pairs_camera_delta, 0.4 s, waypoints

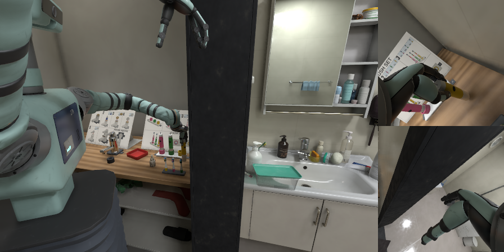R -17 -188 415, 2 95 30, 96 -10 26, 81, tips 13 -10 103, 18 89 104, 3 90 105. L -33 97 1048, 2 95 30, -37 29 -88, 17, tips 13 -25 104, 20 -54 105, 5 -55 105. Base. Camera 1406, -3 -95 -30

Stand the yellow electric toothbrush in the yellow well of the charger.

R: position x=-1 y=-1 z=-1 rotation rx=+0.1 ry=+0.1 rz=-0.2 | L: position x=-11 y=-56 z=+13 rotation rx=+0.6 ry=+16.8 rz=+4.9 grip=-15 thumb thumb_x=+1 thumb_y=-14 thumb_z=-4 index index_x=-1 index_y=+5 index_z=-1 middle middle_x=+0 middle_y=+6 middle_z=-2 | base forward=+0 left=+0 turn_left=-0.1
